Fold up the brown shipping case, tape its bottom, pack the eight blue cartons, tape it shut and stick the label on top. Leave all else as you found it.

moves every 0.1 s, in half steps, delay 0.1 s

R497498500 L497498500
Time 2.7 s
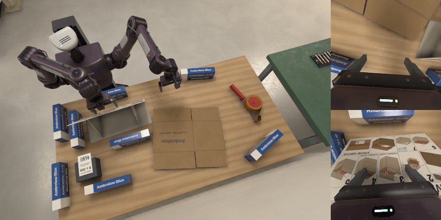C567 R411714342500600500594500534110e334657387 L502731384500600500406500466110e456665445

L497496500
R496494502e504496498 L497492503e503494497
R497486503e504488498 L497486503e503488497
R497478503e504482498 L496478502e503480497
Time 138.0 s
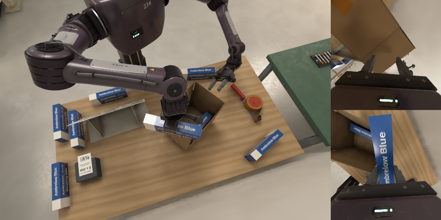C567 R506667304500600499483499401043e433577314 L562706366439510421551429451060e565650476

R579496590501410498500e585492538
R570498582500418500500e577498539
R560498572500428500500e569498542
R543496552501446498500e551498536
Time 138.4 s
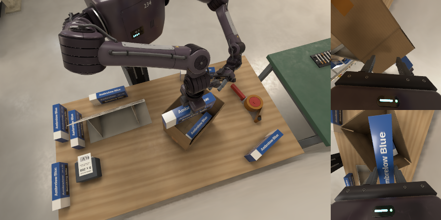C567 R523667324500600500549500413043e450574322 L563706366439510421551429451060e565650475

R528496533501466498500e533498526
R512496514500484497500
R499498504
R494498501500500500500
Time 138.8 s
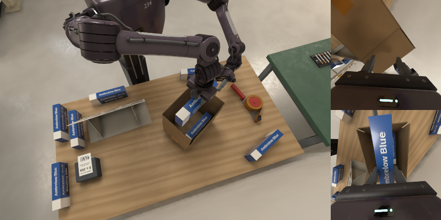C567 R531666332500600500572500431043e458573327 L562706366439510421551429451060e565650476

hold
R496502502
R496526502
R493556502500498500500
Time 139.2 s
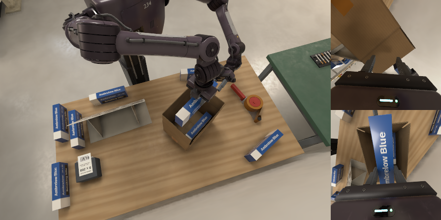C567 R531667332500600500572500431043e458574327 L562706366439510421551429451060e565650475

R492582504
R492598504
R490604502
R491602505
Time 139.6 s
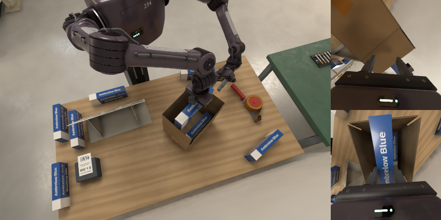C567 R530684332500600500573500432043e461583325 L562706366439510421551429451060e565650475

R491602505500500500500
R491602505
R492600507502500501500
R489596507505500504500e525584510
